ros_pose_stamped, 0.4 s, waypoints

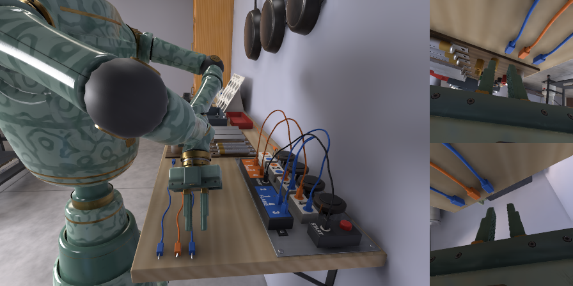R 389 -236 886, 13 -65 -75, 99 2 14, 21. L 300 184 883, -13 64 -76, -95 -30 -9, 21. Base. Camera 462 -630 1214, -9 93 -34, 99 11 3
right_pose: {position: {x: 0.3892, y: -0.2357, z: 0.8863}, orientation: {x: 0.671, y: 0.651, z: -0.195, w: 0.297}}
right_gripper: {position: 0.0207}
left_pose: {position: {x: 0.3003, y: 0.1840, z: 0.8829}, orientation: {x: -0.766, y: 0.541, z: 0.254, w: 0.236}}
left_gripper: {position: 0.0207}
base: {forward: 0.0000, left: 0.0000, turn_left: 0.000}

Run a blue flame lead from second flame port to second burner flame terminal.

right_pose: {position: {x: 0.3804, y: -0.2349, z: 0.8558}, orientation: {x: 0.569, y: 0.699, z: -0.275, w: 0.334}}
left_pose: {position: {x: 0.2913, y: 0.1929, z: 0.8532}, orientation: {x: -0.701, y: 0.566, z: 0.337, w: 0.274}}
base: {forward: 0.0000, left: -0.0001, turn_left: 0.000}
